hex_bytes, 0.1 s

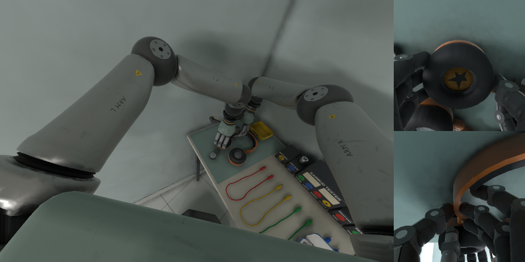R 214 597 452, -34 89 -30, 65 -1 -76, 4, tips 0 -14 145, 23 21 147, 0 7 147, -23 11 146. L 145 582 395, -1 100 -1, 56 1 83, 73, tips 0 45 145, 23 -40 146, 0 -46 146, -23 -40 146. Base. Camera 625, 0 79 61, 100 0 0

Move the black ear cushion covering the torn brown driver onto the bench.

8037FF805800800800FF680088F79F8007AC7DF8007AF7D28007B07D77FE8027CA800800800897800800800800800800800800800800800800800800800
